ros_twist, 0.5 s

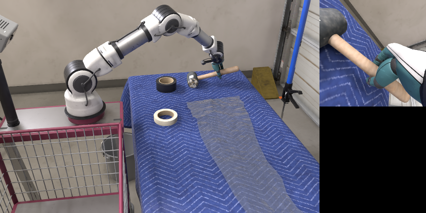R 646 -807 818, -3 -34 -94, 100 -7 0, 12, tips 15 32 124, 21 58 126, 4 59 125, -12 60 122. Camera -903 -307 1596, 85 -9 -52, -11 -99 -2

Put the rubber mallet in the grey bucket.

twist: {linear: {x: -0.009, y: 0.023, z: 0.152}, angular: {x: -0.60, y: 0.04, z: -0.06}}
gripper: {position: 0.012}
thumb: {thumb_x: 0.000, thumb_y: -0.003, thumb_z: 0.000}
index: {index_x: 0.000, index_y: 0.002, index_z: 0.001}
middle: {middle_x: 0.000, middle_y: 0.003, middle_z: 0.001}
ring: {ring_x: 0.000, ring_y: 0.000, ring_z: 0.000}
